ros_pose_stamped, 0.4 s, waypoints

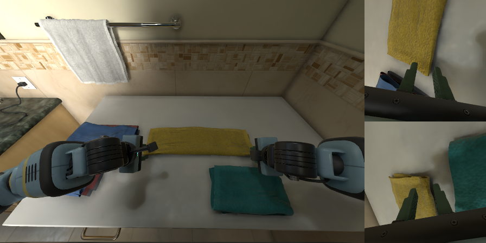R 454 -283 827, 52 -15 -84, -85 0 -53, 31. L 462 147 829, 53 -14 -84, -84 0 -54, 30. Base. Head 0 46. Camera 213 0 1257, 70 0 -72, 0 -100 0
right_pose: {position: {x: 0.4541, y: -0.2829, z: 0.8271}, orientation: {x: -0.663, y: 0.692, z: -0.245, w: 0.143}}
right_gripper: {position: 0.0309}
left_pose: {position: {x: 0.4620, y: 0.1469, z: 0.8289}, orientation: {x: -0.663, y: 0.691, z: -0.245, w: 0.149}}
left_gripper: {position: 0.0303}
base: {forward: 0.0000, left: 0.0000, turn_left: 0.000}
head: {pan: 0.001, tilt: 0.798}

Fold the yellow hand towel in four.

right_pose: {position: {x: 0.4576, y: -0.2791, z: 0.8445}, orientation: {x: -0.684, y: 0.677, z: -0.233, w: 0.140}}
right_gripper: {position: 0.0549}
left_pose: {position: {x: 0.4633, y: 0.1488, z: 0.8468}, orientation: {x: -0.668, y: 0.691, z: -0.235, w: 0.147}}
left_gripper: {position: 0.0493}
base: {forward: -0.0001, left: 0.0000, turn_left: 0.000}
